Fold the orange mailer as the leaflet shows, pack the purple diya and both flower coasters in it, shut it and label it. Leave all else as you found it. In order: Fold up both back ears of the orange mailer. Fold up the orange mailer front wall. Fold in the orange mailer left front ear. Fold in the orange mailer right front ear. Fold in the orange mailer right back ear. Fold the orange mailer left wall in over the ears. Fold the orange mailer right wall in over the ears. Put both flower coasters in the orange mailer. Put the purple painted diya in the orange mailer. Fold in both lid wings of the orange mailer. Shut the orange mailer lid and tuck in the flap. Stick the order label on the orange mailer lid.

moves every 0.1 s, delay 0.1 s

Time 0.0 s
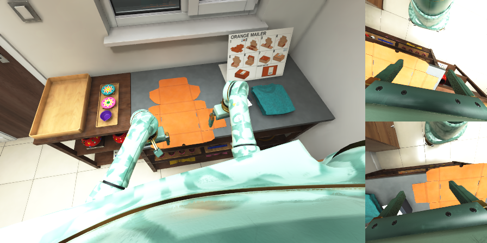C561 R549667340500600499404500472110e551612268 L472669311500600500404500472110e450610242 E484561

hold
L500499501
L500496505501501500500
L500490513502502499500e491497511
L500484522504504498500e483494519
L499478528504505498500e478490526
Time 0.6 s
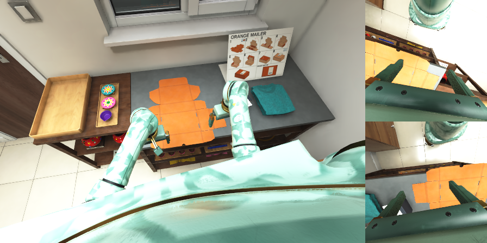C561 R549667340500600499404500472110e551612268 L472667314501600502404501473110e449610244 E484561

L497473532504506498500e474485532
L494468534504507498500e470480536
L490464534503507498500e466474538
L484461532502506499500e464467539
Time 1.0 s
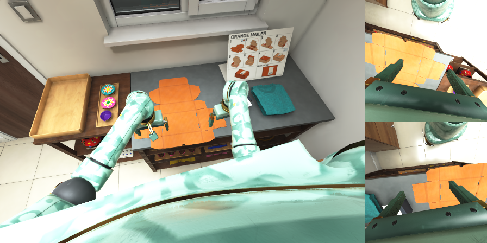C561 R549667340500600499404500472110e551612268 L470654329504600508401505484110e434601261 E484561

L478459529500504500500e463460538
L472456526499502501500e462454535
L467455522498500502500e463450531
L463454518497498502500e465447526
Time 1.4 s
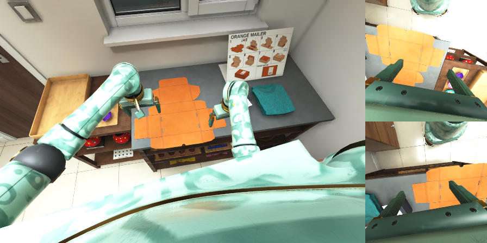C561 R549667340500600499404500472110e551612268 L462639339503600509401504489110e422588272 E484561

R500499499 L462454513496496502500e469447519
L461454510496494501500e472448514
L464457507496493501500e477453509
L468461504497492500500e480458505
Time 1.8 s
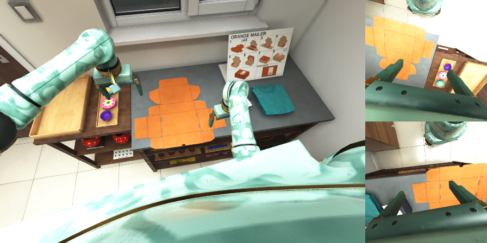C561 R549667340500600499404500472110e551612268 L446620345500600504401501483110e409566280 E484561

L474466502498493500500e484465502
L481473501498494500500e489473500
L487482500498496500500e494482500
L493491500499498500500e496491498
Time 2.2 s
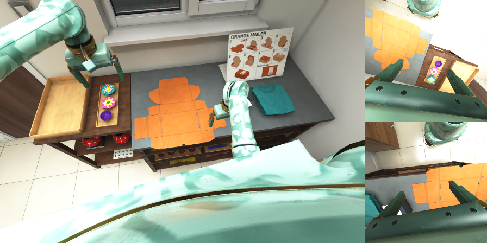C561 R549667340500600499404500472110e551612268 L435606346500600501404500473110e402550281 E484561

L498496500500499500500
hold
hold
hold
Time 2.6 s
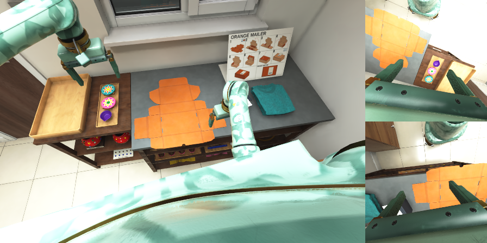C561 R549667340500600499404500472110e551612268 L433603346500600500404500471110e401548281 E484561

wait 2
R501500501501499499500
R502500504502498498500
R502499507504497497500
R503498511506496496500e502500501
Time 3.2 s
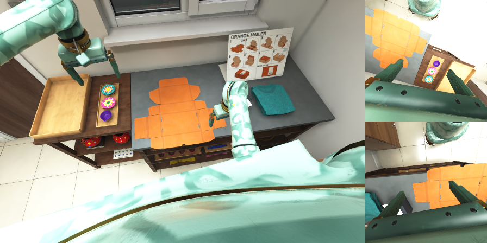C561 R550667341501600501405502470110e551612268 L433603346500600500404500471110e401548281 E484561

R504498515507495495500e504500502
R505498519509493493500e503500502
R504496524511491492500e502500502
R502493527513490492500e502500501
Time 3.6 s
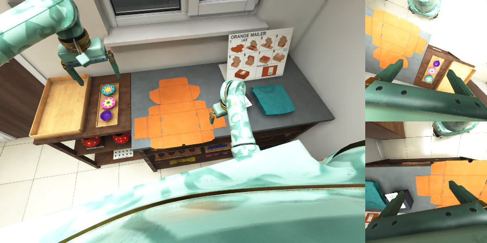C561 R552666348510599513409514462110e552612269 L433603346500600500404500471110e401548281 E484561

R500490531516489491500e502500501
R497488534518487491500e503500501
R493485537519486491500e503500501
R488480539521485491500e504500502
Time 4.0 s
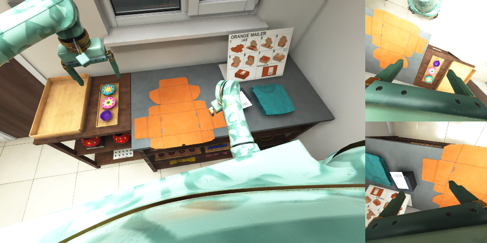C561 R551663360517592534417532454110e553612270 L433603346500600500404500471110e401548281 E484561

R482476539523483491500e504500501
R475472539525481492500e504500501
R467469536526480493500e505500501 L500500499
R460465532527478494500e506501502
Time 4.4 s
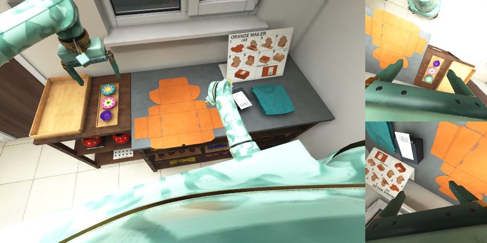C561 R542652379514570570438561451110e555612271 L433603346500600500404500471110e401548281 E484561

R453461526527476495500e506500502
R447455521529474495500e507500504
R445445517532472491500
R446431514537469483500
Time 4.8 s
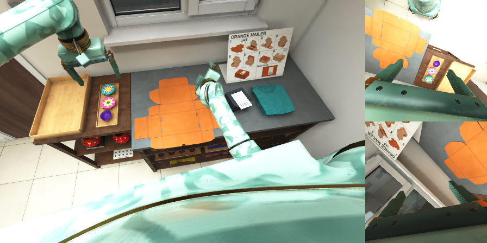C561 R525637389494542591457581460110e556612272 L433603346500600500404500471110e401548281 E484561

R449412511544468472500
R453397504554468459500
R457387493566471445500
R463389479579477432500e538470549
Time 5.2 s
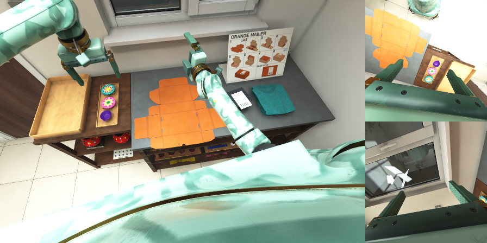C561 R503602394457493590504599510110e564609282 L433603346500600500404500471110e401548281 E484561

R468404468589482424500e541460552
R472438462588484427500e537455548
R473482463573481437500
R474516464556477447500
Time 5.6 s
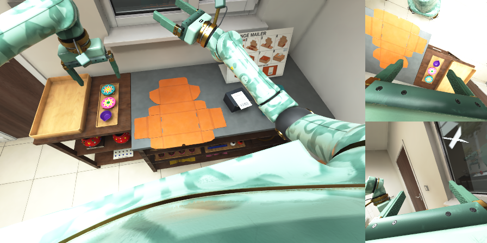C561 R487563381410483540543475587110e582589306 L433603346500600500404500471110e400548281 E484561

R479538467540474454500
R487548470529473459500
R500551475524473461500
R512550481522473463500
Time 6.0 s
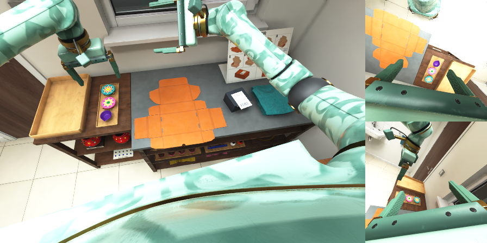C561 R480576370404526510486425564110e582580314 L433603346500600500404500471110e401548281 E484561

R523544489520475464500
R532538496518476466500
R538532501516478468500
R542525505513480470500e495482510
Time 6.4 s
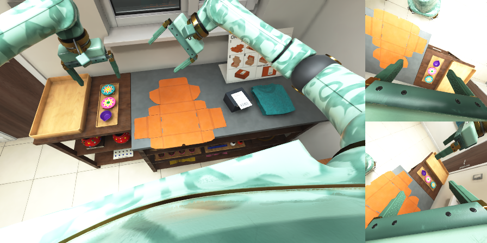C561 R488595364430571494430433525110e580570321 L433603346500600500404500471110e401548281 E484561

R543518508511482472500
R541511509510483474500
R540506511508485477500
R536502511506487480500
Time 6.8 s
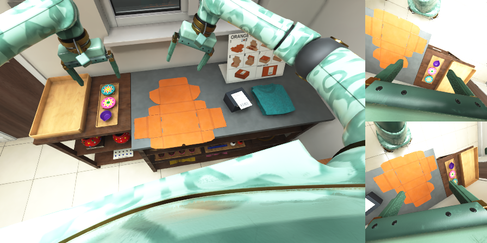C561 R506604368466594494406465493110e579562324 L433603346500600500404500471110e401548281 E484561

R531500510505490483500
R526498508504492485500
R521497507503494488500
R515497505502495492500
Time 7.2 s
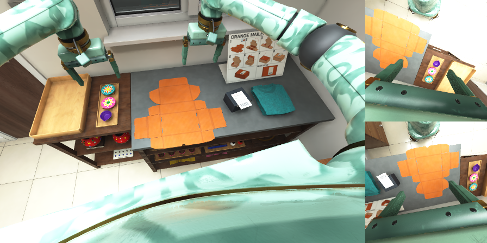C561 R520604372492600498403492476110e579557326 L433603346500600500404500471110e401548281 E484561

R509498502501497495500
hold
hold
R500500500
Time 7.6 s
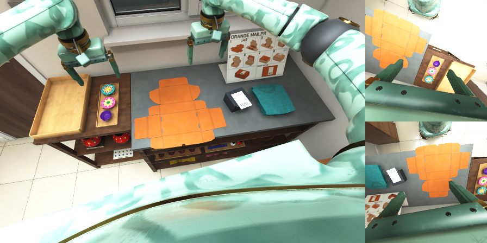C561 R524603374500600500404500471110e579555327 L433603346500600500404500471110e401548281 E484561

hold
hold
R500501499 L500501500
R500504499e501504500 L500504499e499504500
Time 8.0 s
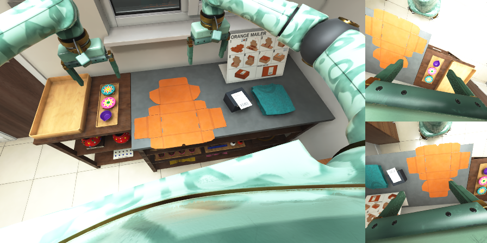C561 R524603374500600500404500471110e579555327 L433603346500600500404500471110e401548281 E484561

R500508499e501507501 L500508499e499508500
R500512499e501510501 L500512500e499511500
R500515500e501513501 L500515500e499514501
R500520500e502517501 L500520499e499519501
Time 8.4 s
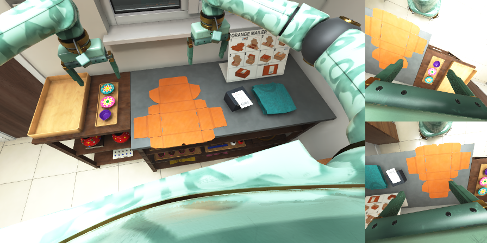C561 R524603373500600500404500471110e579555327 L433604346500600500404500471110e400548281 E484561

R500523499e502519501 L500522499e498521501
R500525499e502521501 L500525500e499523501
R500524500e501521501 L500524500e499522501
R501521500e501519502 L500522500e498520501
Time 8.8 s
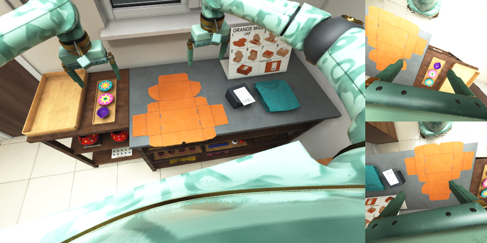C561 R524605373500600500404500471110e580554327 L433605345500600500404500471110e400548281 E484561

R500521500e502519502 L500521500e498520501
R500521499e502521502 L500521499e498522501
R500521499e501521502 L500521499e498522501
R500519500e501519502 L500519499e498520501
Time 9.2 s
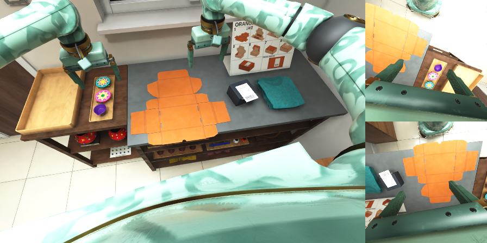C561 R524605372500600500404500471110e581554326 L433605344500600500404500471110e400548280 E484561

R500519500e501518502 L500519499e498519501
R500519499e502518502 L500519500e498518502
R500519499e502518503 L501519500e498519502
R501521499e502520503 L501521499e497520502
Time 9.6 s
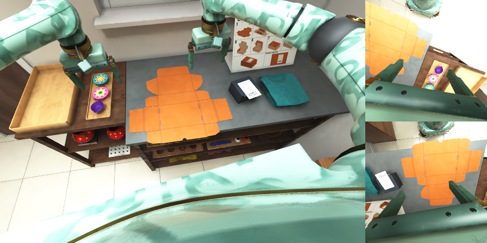C561 R525606371500600500404500471110e582553326 L434606343500600500404500471110e399548279 E484561

R501521500e502520503 L500520499e497520502
R500520500e501520503 L500520500e497520502
R499519499e501519503 L500519500e497520502
R500519499e502519503 L500520499499500499500e497520502
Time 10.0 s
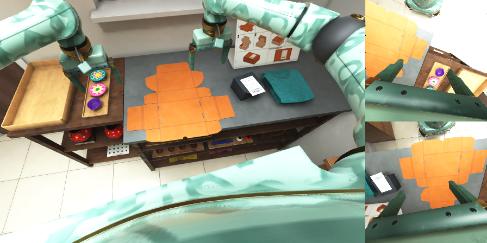C561 R525606369500600500404500471110e583553325 L434605341500600500404500471110e398548278 E484561

R500519500e502519503 L500519499e497520502
R500520500e502520503 L500520500500500500500e496520502
R501521499499500500500e502520504 L500521500e496520503
R501521499e502520504 L500520500e496520503
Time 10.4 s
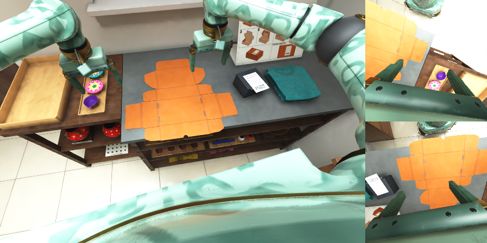C561 R526605367500600500404500471110e584553324 L435606339500600499404500471110e398548277 E484561

R500521499e502520504 L500521500e496521503
R500521499e502521504 L500521499e496521503
R500520499e502520504 L500520499e495520503
R500519500e502519504 L500519500e496519503
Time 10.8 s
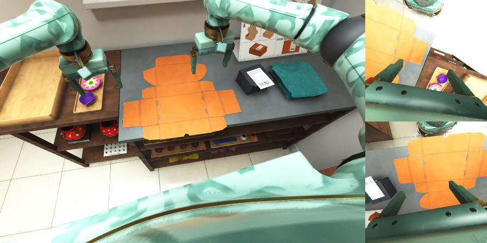C561 R527606364500600499404500471110e586552323 L436606337500600499404500471110e397547276 E484561

R500520500e502519504 L500520499e496519503
R501520500e503519504 L500520499e496519503
R500519499e503519504 L500519500e496519504
R500519499e503519505 L501519500e496519504
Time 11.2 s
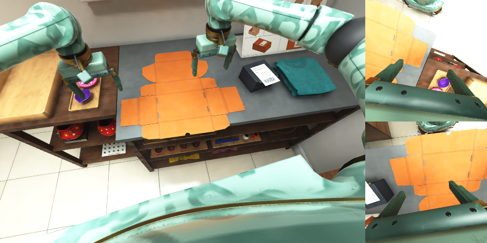C561 R528605361500600499404500471110e589553322 L437606334500600499404500471110e395548274 E484561

R500520499e503519505 L500520499e495519504
R500520500e503519505 L500520499e495519504
R500519499e503519505 L500519500e495519504
R500518499e503518505 L500518499e495518504
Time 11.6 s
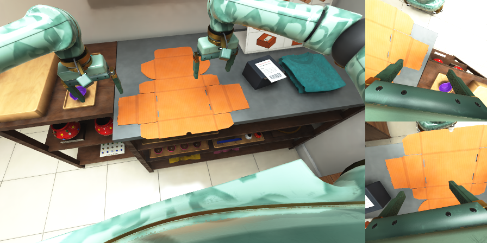C561 R529605358500600499404500471110e591551321 L438605331500600500404500471110e394546272 E484561

R501516499e503516505 L500516499e494516504
R501513499e504514506 L501512499e494513504
R500508500e503509504 L501508499e496509504
R500504499 L500504500e498503502
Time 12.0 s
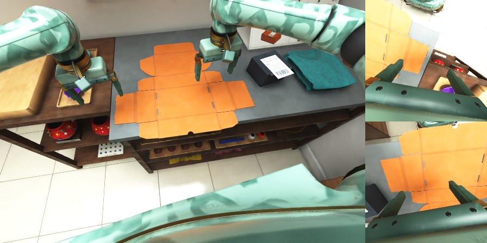C561 R530603354500600500404500471110e593549319 L439603327500600500404500471110e393544270 E484561

R500500499501500500500
hold
hold
hold
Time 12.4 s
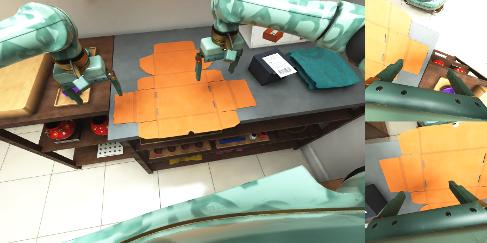C561 R530602353500600500404500471110e594548319 L439602326500600500404500471110e393543270 E484561

L500500499
E504497
E523484
E549465
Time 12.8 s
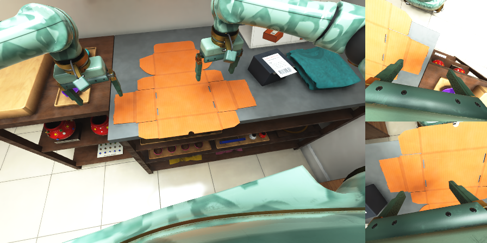C561 R530602353500600500404500472110e594548319 L439602326500600499404500471110e393543270 E484561

E568451
E567451
E546467
hold
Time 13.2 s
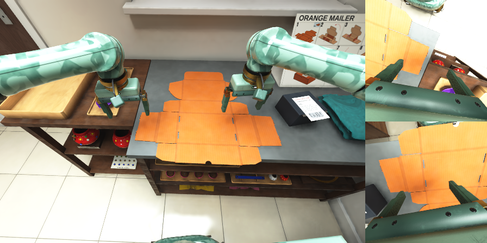C552 R557605342500600500400500494110e611551294 L462605336500600499400500494110e404546292 E497551

hold
hold
hold
hold
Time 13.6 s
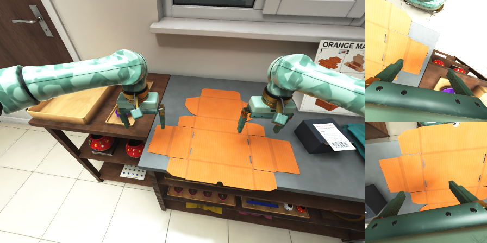C548 R566606336500600500400500502110e616552284 L471606338500600499400500502110e410547299 E502548

hold
B500499498
B500493487
B499484471
B498476457
B497474453
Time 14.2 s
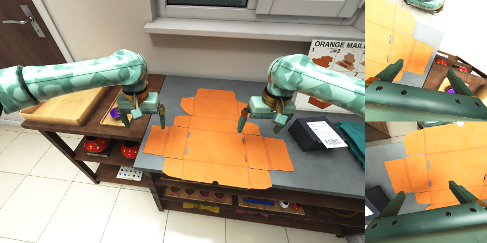C548 R566606336501600500400501502110e617552284 L471607338500600499400500502110e411547299 E502548

B498479460
B499488477
hold
hold
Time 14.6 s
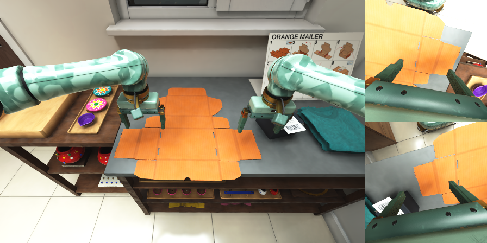C548 R565607336500600500400500502110e615552284 L470606338499600499400499502110e409547300 E502548

hold
hold
R498505516500500500470 L494504514500500500470
R494509533500499500460 L486509528500499500460
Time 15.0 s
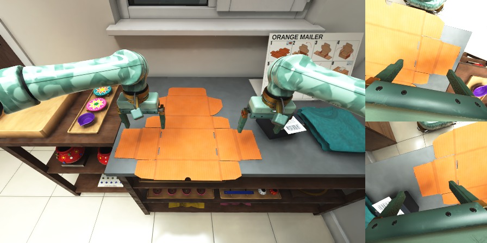C548 R566606336500600500400500502110e616552284 L471606338500600499400500502110e410547300 E502548

R492512540500499500460 L482513535500499500460
R494512541501499500460 L483512534501500500460
R494511541501500500460 L484510533501500500460
R493512540501500500467 L483511534501500500467
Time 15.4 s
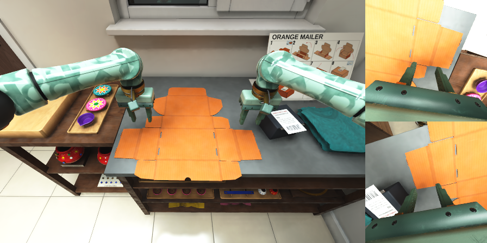C548 R563611351500600499400500501033e605555292 L464611351500600499400500501033e413550300 E502548

R493517537502499500500 L484518532
R495523532 L487524527501499501500
R498529521 L492530517
R499531512 L495531509
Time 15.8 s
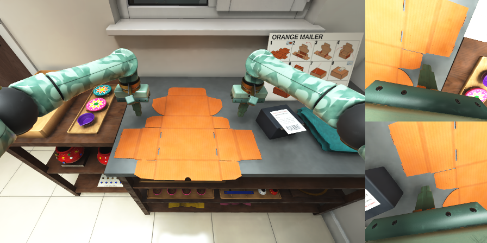C548 R561619366499600499400499501000e587558299 L458618364500600499400500501000e421555303 E502548

R499521505 L498520503
L500507501
hold
hold
